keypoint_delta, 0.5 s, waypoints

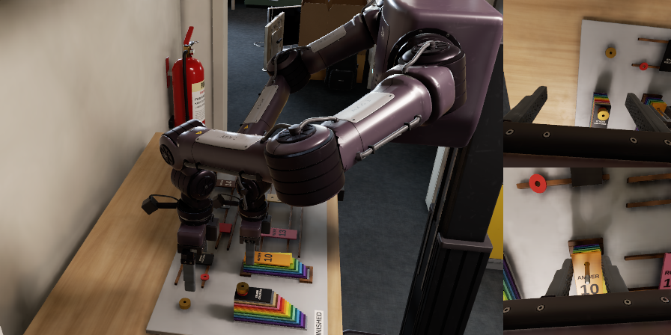R 22 828 994, 0 100 1, 13 -1 99, 39. L -93 698 800, 0 100 0, 12 0 99, 110. Base. Camera 1632, 1 50 86, 100 -3 0

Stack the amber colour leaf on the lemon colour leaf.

R499500501500499485504499514 L500500501 B500500500
